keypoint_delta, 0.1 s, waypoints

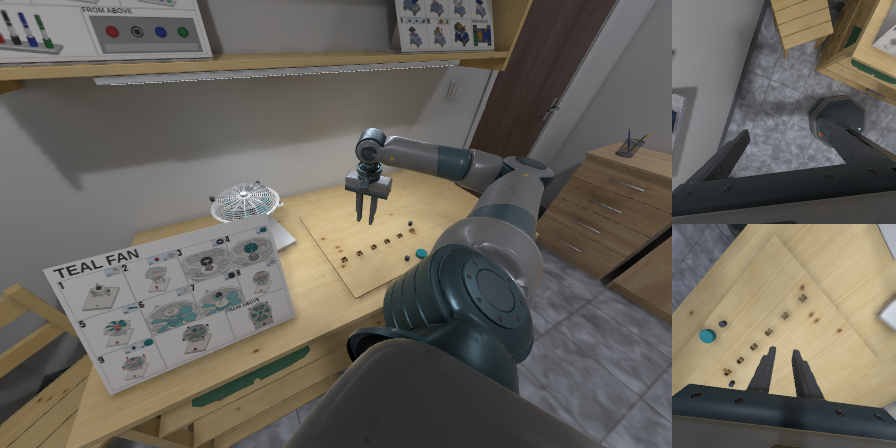R 100 473 590, 4 99 10, -91 -1 41, 30. L -569 218 -340, 0 100 0, 56 0 83, 128. Base. Head -56 40. Camera 604, 0 64 77, 100 0 0

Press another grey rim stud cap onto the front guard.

R596524459496500480502501492 L499501499500501501500500501 B500500500
